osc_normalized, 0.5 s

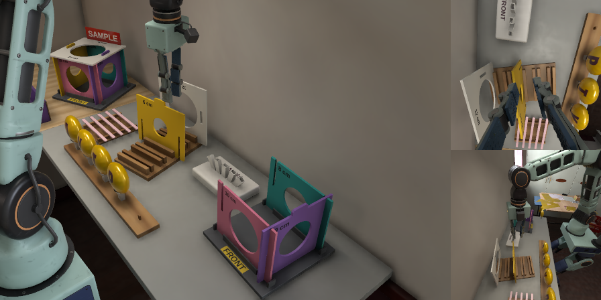R 488 202 238, 0 0 -100, -94 -35 0, 28. Base. Camera -40 -575 718, 55 60 -58, 74 -67 2

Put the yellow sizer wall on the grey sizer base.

[0.017, 0.416, -0.005, -0.003, 0.003, -0.248, 0.59, 0.000, 0.000, 0.000]
